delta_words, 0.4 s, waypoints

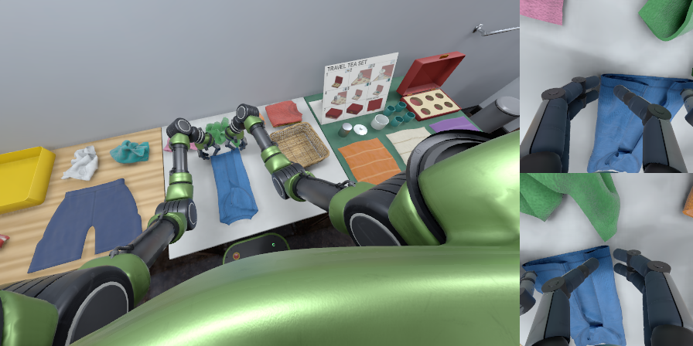R -119 782 528, 0 100 0, 98 0 22, 20, tips 0 -19 146, 12 18 147, -12 18 146. L -253 782 482, 0 100 0, 95 0 32, 20, tips 0 19 145, 12 -18 146, -12 -18 147. Base. Camera 1602, 0 90 44, 100 0 0

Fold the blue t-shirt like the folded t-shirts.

R left 5 down 22 away 4 tipaway 0t500500500i500499499m500500500 L down 23 near 4 open 1t500500500i500500500m500500500 B500500500
